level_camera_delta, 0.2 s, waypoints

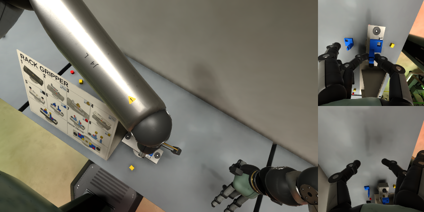R 319 575 -40, 0 100 -1, -52 0 -85, 52, tips 0 -35 145, 23 103 129, 0 34 147, -23 103 129. L 29 576 78, 1 100 1, -49 1 -87, 8, tips 0 15 144, 23 -78 145, 0 -11 147, -23 -84 143. Base. Camera 1582, 11 93 36, 99 -11 0

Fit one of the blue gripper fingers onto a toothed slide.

R500500500500500500499t500500500i500500500m500500500r500500500 L500499488499503500492t500486494i500500500m500522489r500495497 B500500500
